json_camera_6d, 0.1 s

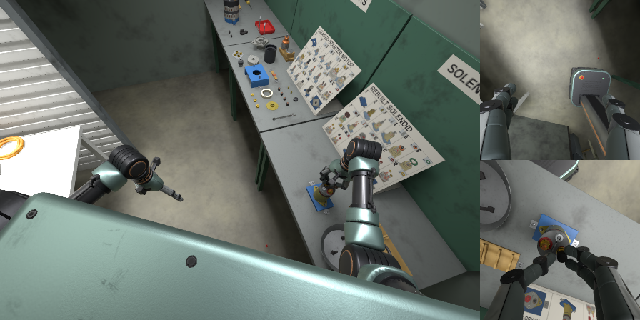R 356 88 783, -2 49 87, -70 -63 34, 13, tips 0 -16 146, 12 15 147, -12 15 147. L -288 122 716, 0 50 87, 97 21 -12, 126, tips 0 75 145, 12 -74 147, -12 -74 147. Base. Camera 1660, 0 -50 -86
{"right": {"position": [0.356, 0.088, 0.783], "rotation": [-0.713, 0.607, -0.350, -0.701, -0.629, 0.337], "gripper": 0.013, "thumb": [0.000, -0.016, 0.146], "index": [0.012, 0.015, 0.147], "middle": [-0.012, 0.015, 0.147]}, "left": {"position": [-0.288, 0.122, 0.716], "rotation": [0.245, -0.839, 0.486, 0.969, 0.213, -0.122], "gripper": 0.126, "thumb": [0.000, 0.075, 0.145], "index": [0.012, -0.074, 0.147], "middle": [-0.012, -0.074, 0.147]}, "base": [0.000, 0.000, 0.000]}

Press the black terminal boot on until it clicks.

{"right": {"position": [0.356, 0.088, 0.783], "rotation": [-0.715, 0.606, -0.349, -0.699, -0.630, 0.338], "gripper": 0.018, "thumb": [0.000, -0.018, 0.146], "index": [0.012, 0.018, 0.147], "middle": [-0.012, 0.018, 0.147]}, "left": {"position": [-0.288, 0.122, 0.716], "rotation": [0.245, -0.839, 0.486, 0.969, 0.213, -0.122], "gripper": 0.126, "thumb": [0.000, 0.075, 0.145], "index": [0.012, -0.074, 0.147], "middle": [-0.012, -0.074, 0.147]}, "base": [0.000, 0.000, 0.000]}
